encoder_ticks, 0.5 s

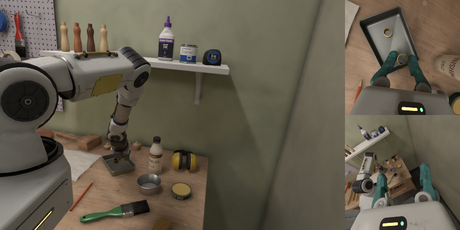R joints 73 85 138 120 137 -57 -4, 360 -56 648, 29 89 -34, 93 -34 -12, 72. L joints 62 78 -31 88 -50 -19 -95, 65 689 71, -5 51 -86, 100 9 0, 21. Torso joints 893. Camera 338 -107 552, -8 95 -31, 99 11 8
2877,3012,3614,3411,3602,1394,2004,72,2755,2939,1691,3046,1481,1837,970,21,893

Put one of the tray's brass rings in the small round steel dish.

2877,3012,3614,3411,3602,1394,2004,72,2554,2869,1649,3237,1580,1723,831,11,893
